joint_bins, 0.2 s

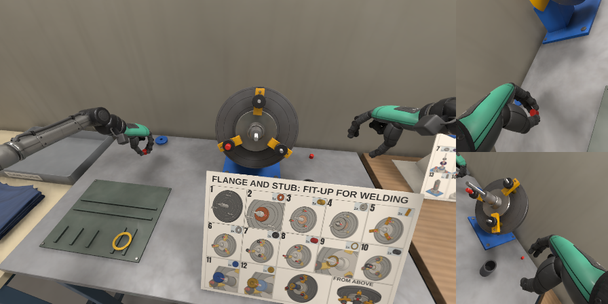R joints 56 70 -49 106 79 -51 2, 538 -266 248, 18 10 -98, 86 48 21, 53, tips 14 13 125, 24 80 126, 6 81 126, -10 40 66, -21 39 60. L joints 62 58 -69 64 92 -45 -36, 593 415 80, 5 13 -99, -85 52 2, 8, tips 16 -35 125, 24 -57 125, 6 -59 126, -10 -40 59, -21 -40 54. Torso joints 366. Base. Head 9 40. Camera 95 14 565, 74 12 -66, 16 -99 0

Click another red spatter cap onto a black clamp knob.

128 128 128 128 128 128 128 141 128 128 128 128 128 128 128 128 128 128 128 128 128 128 128 137 142 128 167 112 114 135 0 128 127 127 128 129 127 128 129 127 128 127 128 128 127 127 128 128 128 128 128 128
